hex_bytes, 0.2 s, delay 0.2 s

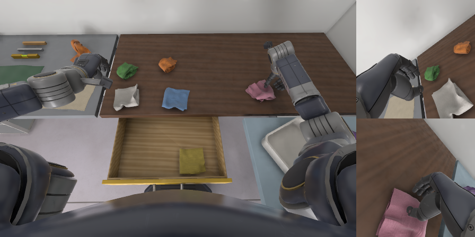R 469 577 481, -5 100 -1, 98 5 21, 37, tips 15 21 124, 21 73 125, 4 73 125, -12 74 122, -27 76 109. L -269 411 393, -1 92 39, 1 39 -92, 24, tips 15 -27 124, 21 -66 125, 4 -67 125, -12 -67 121, -27 -68 109. Base. Head 0 63. Camera 1413, 0 89 45, 100 0 0

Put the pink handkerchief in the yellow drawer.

80C8068478008008009C3800800800800800800800800800800800800800800800800800800800800800C08800800800800800800800800800800800800800800800800800800800800
